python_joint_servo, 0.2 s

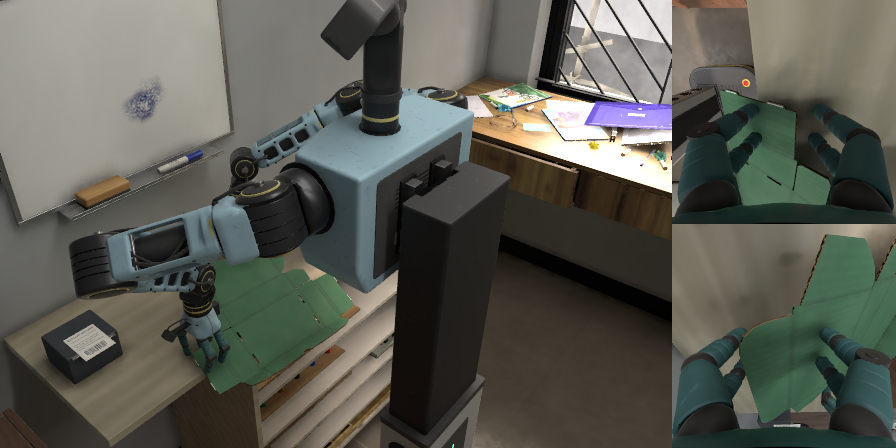R joints 79 19 -109 72 -85 55 54, 510 -47 955, 1 21 -98, -100 4 0, 74, tips 19 -45 131, 19 45 131, -19 45 131, -19 -45 131. L joints 71 45 -121 104 -121 53 73, 359 194 864, 3 0 -100, 100 -2 3, 55, tips 19 38 132, 19 -34 131, -19 -34 131, -19 37 132. Torso joints 872. Base. Camera -519 763 1865, 55 -63 -55, -76 -65 0
right.servo_j([1.376, 0.334, -1.911, 1.250, -1.489, 0.960, 0.935])
right.gripper.move(0.074)
right.move_thumb(0.019, -0.045, 0.131)
right.move_index(0.019, 0.045, 0.131)
right.move_middle(-0.019, 0.045, 0.131)
right.move_ring(-0.019, -0.045, 0.131)
left.servo_j([1.236, 0.778, -2.107, 1.815, -2.112, 0.917, 1.282])
left.gripper.move(0.055)
left.move_thumb(0.019, 0.038, 0.132)
left.move_index(0.019, -0.034, 0.131)
left.move_middle(-0.019, -0.034, 0.131)
left.move_ring(-0.019, 0.037, 0.132)
torso.move(0.872)
base.move(0.000, 0.000, 0.000)

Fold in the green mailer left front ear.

right.servo_j([1.385, 0.359, -1.923, 1.318, -1.511, 0.950, 0.982])
right.move_index(0.019, 0.045, 0.132)
left.servo_j([1.218, 0.753, -2.106, 1.756, -2.075, 0.896, 1.243])
left.gripper.move(0.040)
left.move_thumb(0.019, 0.035, 0.132)
left.move_index(0.019, -0.024, 0.130)
left.move_middle(-0.019, -0.024, 0.131)
left.move_ring(-0.019, 0.036, 0.133)
torso.move(0.871)
